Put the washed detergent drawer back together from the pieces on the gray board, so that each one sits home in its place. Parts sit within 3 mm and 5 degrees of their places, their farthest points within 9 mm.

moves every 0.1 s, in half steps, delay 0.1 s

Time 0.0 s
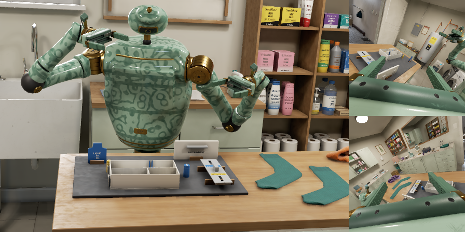C515 R447559719575507435435524428110e358608761 L552602736425507434434481573110e574655813

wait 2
R505508495504500501500
R510520488513502504500
R516536478522506506500e504482491
R519552472528508509500e504474489
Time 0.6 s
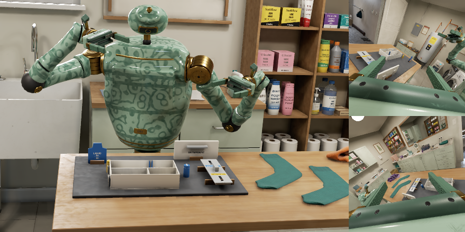C515 R449561717575512434434528430110e359608760 L552602735425507434434481573110e574655813

R520566465535512511500e505468487
R516582460542518514500e509462484
R510594457546524517500e509454484
R497606456549532521500e513452481
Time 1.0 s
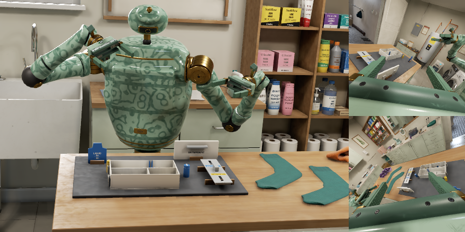C515 R453580708563540434423540451110e361599756 L552602735425507434434481573110e574654813

R481612455547540523500e513448483
R460614455546548525500e512444487
R436612458542556528500e511440492 L500498502
R413604462535564530500e515440493
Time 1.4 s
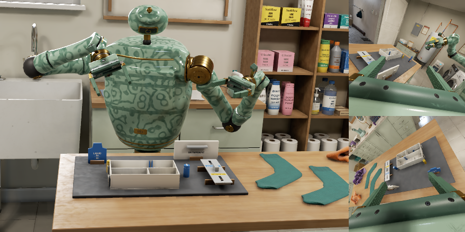C515 R445604698531571437407535494110e364588754 L552602736425507434434481573110e574654813

R393590466527570531500e512436498
R378574471518574531500e514438499
R365554480513574532500e515442501
R359534488504572532500e509446506
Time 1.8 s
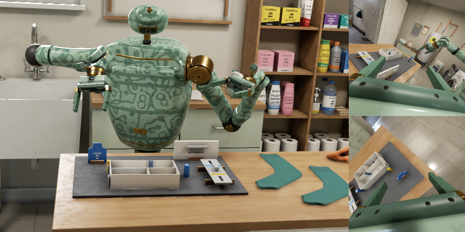C515 R424620692488582444410515540110e365579753 L552602736425507434434481573110e574654813

R360514495498568529500e512446508
R367498500491564528500e510452508
R383488507489556527500e512458508
R400484510488548523500e508466509
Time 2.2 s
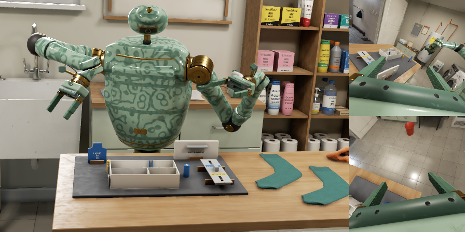C515 R392622691444573460442500581110e368566756 L552602736425507434434481573110e574654813

R418482510489538518500e505476507
R443484509493528514500e505482505
R469488506493516507500e505486503
R489494504
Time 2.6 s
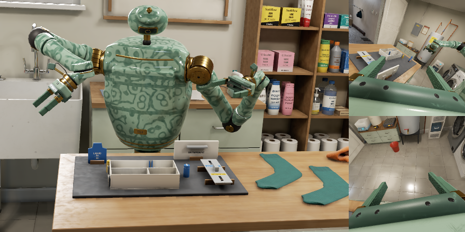C515 R379620693430565470460500592110e368563757 L552602736425507434434481573110e574655812

hold
R500500500
hold
hold
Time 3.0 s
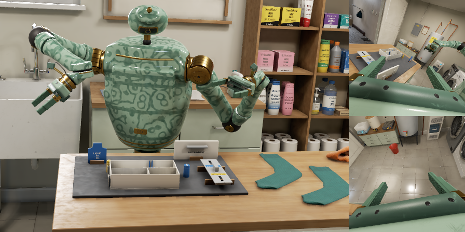C515 R378619693430564470461500592110e368562757 L552602736425507434434481573110e574655813

R500500502 B500503505
B501508516
B501515530
B501521543
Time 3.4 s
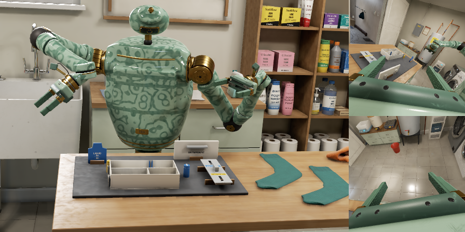C515 R387620688431565467457501590110e374562752 L559602738428508431431481570110e578655816

B502527554
B502532563
B502535569
B501537575
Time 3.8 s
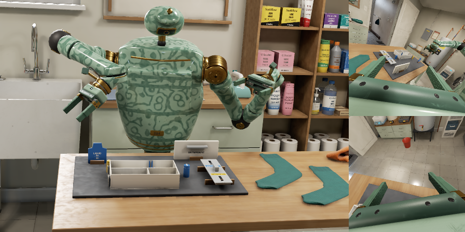C515 R420620674437565457444500583110e393562737 L582602749439508421421481558110e587655827

B501538577
B501539577
B502537573
B502534569
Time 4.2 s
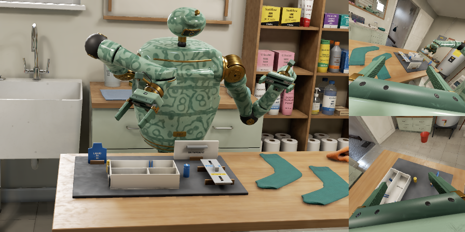C515 R471619662448564444427500568110e431562718 L613602772459507409410481539110e600655848

B501530561
R498498500500500500500 B501526551
B501520539
B501513526
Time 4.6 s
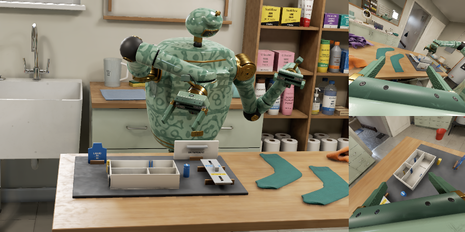C515 R514619661459564435416500554110e469562708 L633602795476507403405480522110e607655870

B501506513
hold
hold
R498500500
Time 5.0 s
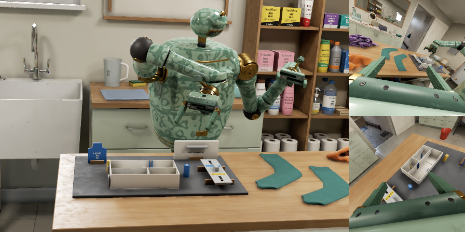C515 R519619661461564435414500552110e473562707 L635602797478507403404481520110e607655873

hold
hold
hold
hold
R500508500e502508498 L500508500e498502509
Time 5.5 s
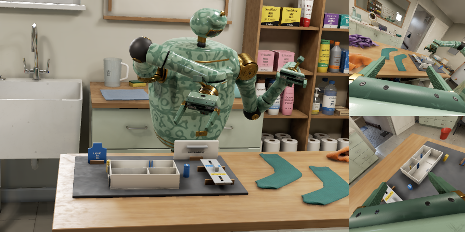C515 R518619661461564434414500552110e473562707 L635602797478507403404481520110e607655873

R500524500e500522492 L500522498e493508516
R500542498e502538487 L502538498e489520518
R502552498502500500500e501546484 L502550498502500500500e487528515
R500558500e503550483 L500556498e482532510
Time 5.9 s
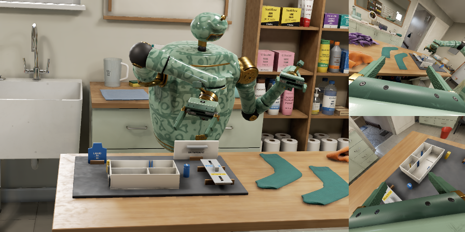C515 R519626661461565435414500552110e473566706 L635608797478508403404480520110e605657875

R498548500e501544485 L498548500e483534505
R498540500e499540486 L498540502e488532502
R498532502e500536488 L498536502e492530502
R498526502498500500500e498530490 L498530502e496530501
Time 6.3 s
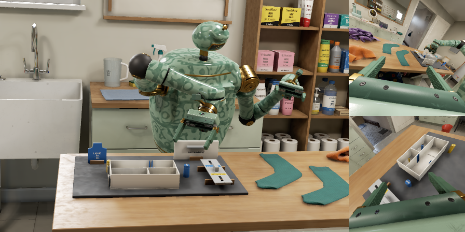C515 R519637661461565435414500551110e473578701 L635619797478508403404480520110e602665877

R498510502e497518495 L496514503498500500500e500520502
hold
R498496502 L499498504
hold
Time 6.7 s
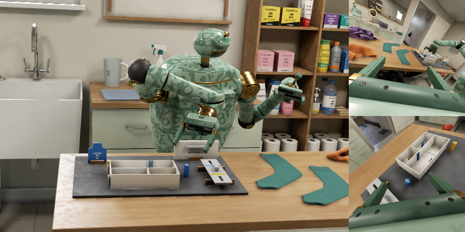C515 R519638661461564434414500551110e473580701 L635621798478507403404481520110e602668877

hold
R498520492500500500460e502504498
R497538486500500498460e507512495
R496548482502500498460e506522491
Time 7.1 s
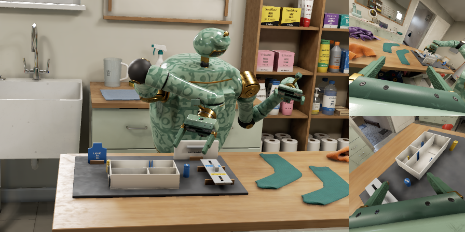C515 R518642660461565434414501552071e473581700 L635621798478507403404480520110e602668877

R494548481502500500470
R492544479
R488538480
R489528484
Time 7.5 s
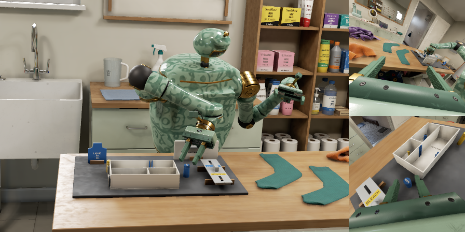C515 R517652655461565435415500552041e473587698 L635621798478507403404480520110e602668877

R491520487
R495512493 L500500500
hold
hold
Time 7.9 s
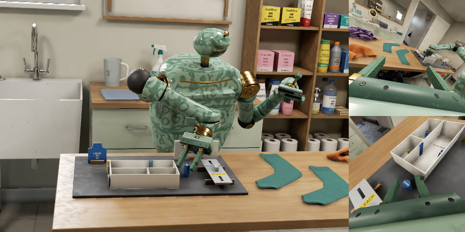C515 R515655653461565435415500552041e472589698 L635621797478507403404480520110e602668877

R502498502500500498460
hold
hold
hold
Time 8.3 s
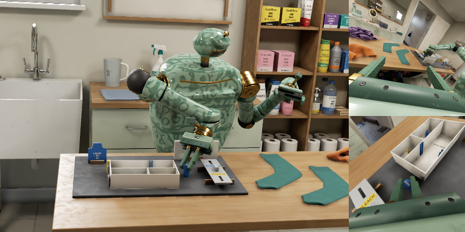C515 R515655654461565435415501552020e472589698 L635621797478507403404480520110e602668877

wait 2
R498470500
R496440499
R489422494500496500500
R475420487500490502500
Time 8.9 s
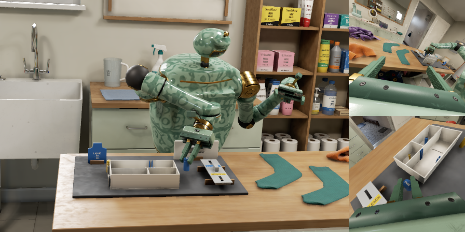C515 R515647653462566435414501551020e471586699 L635621797478507403404480520110e602668877

R449438471500478502500
R426456456500468500500
R412476448500462500500
R410486447500462500500
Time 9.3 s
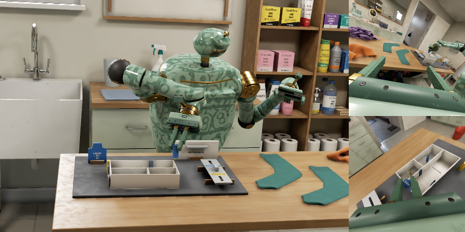C515 R501635645477566428405501531020e447584706 L635621797478507403404480520110e602668877

R410492447498460500500
R412492448498460500500
R411492451500460500500
R415496452500462500500
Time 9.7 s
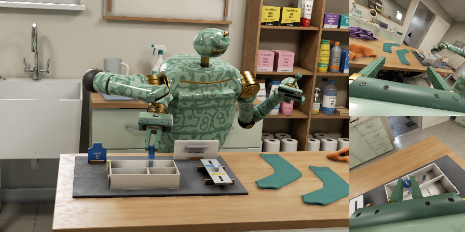C515 R485634635496565424400501506020e430594715 L635621798478507403404480520110e602668877

R431512461500468500500
R449530471500476500500
R473542485500486500500
R489542494
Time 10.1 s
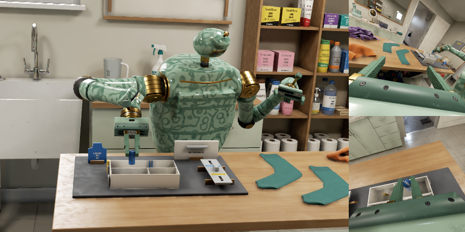C515 R471639627513565425401502485020e419604724 L635621797478507403404480520110e602668877

R498528500
hold
hold
hold
hold
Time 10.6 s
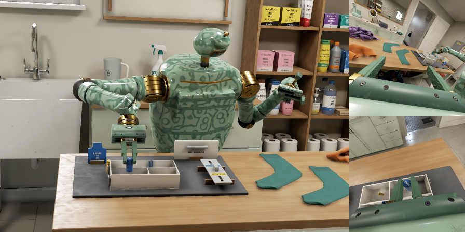C515 R470642627513565425401502484020e419605724 L635621797478508403404480520110e602668877

hold
R500498500
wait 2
R500508498502502500500
R499518496504502497500
R499520496504502497500
R500520498
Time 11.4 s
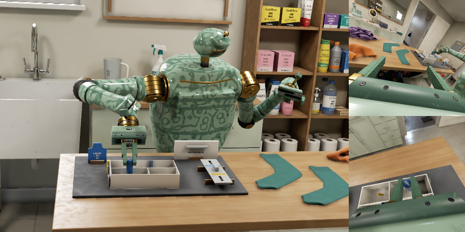C515 R470645626513566426401503485020e419605723 L635621797478507403404480520110e602668877

R500520500
R500524502
R500532502
R500534500
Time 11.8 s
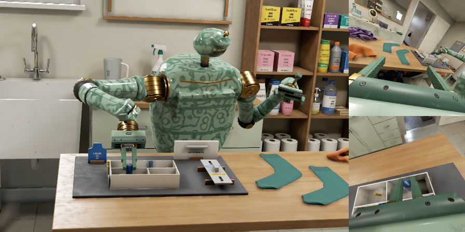C515 R470648626513566426401503486020e419606723 L635621798478507403404480520110e602668877

R500534500
R502532498504500499500
R502530498
R501532496
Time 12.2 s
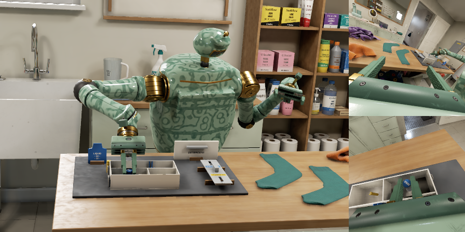C515 R470653626513566426401503486020e420607722 L635621798478507403404480520110e602668877

R501524496
hold
hold
hold
hold
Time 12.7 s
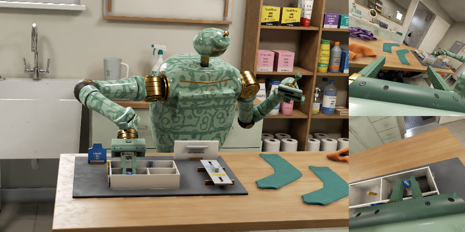C515 R470654626513566426401503486020e420607722 L635621798478507403404480520110e602668877

R500508498
R498500500500500500523
R500498500
hold
hold
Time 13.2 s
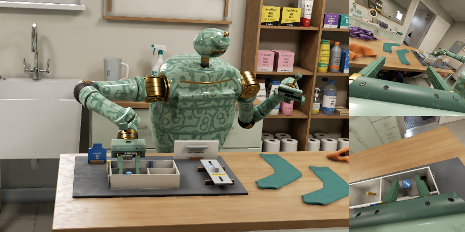C515 R471654626513566426401503486043e420607722 L635621797478508403404480520110e602668877

R498494500
R498476500
R495456507500500500503
R484452530
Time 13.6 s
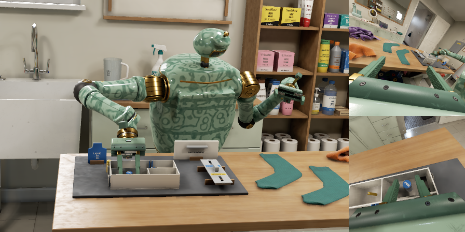C515 R470651626513566426401503486043e419607723 L635621797478507403404480520110e602668877

R470460553500500502500
R457478570502500502500
R451492579
R447500584e462556583
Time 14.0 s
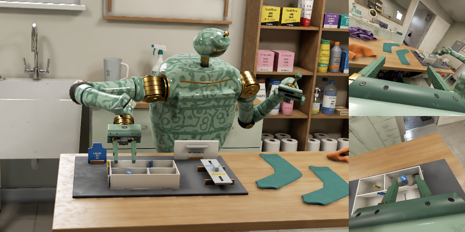C515 R465644636512566426401503486046e413611732 L635621797478507403404480520110e602668877

R449502584502500502500e469560582
R455504580e477556580
R456504576e485544576
R463502560502500502500e490534563
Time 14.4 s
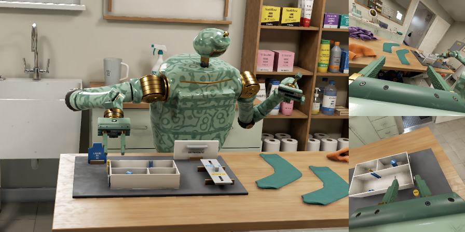C515 R454644655512567427401502486046e405625753 L635621797478508403404480520110e602668877

R476502542
R488500521502500500500
R495502507
hold
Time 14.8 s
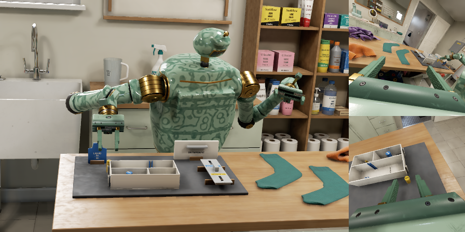C515 R449644663512568427401502486046e404628759 L635621798478507403404480520110e602668877

hold
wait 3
R504516489
R508534478
R509542472
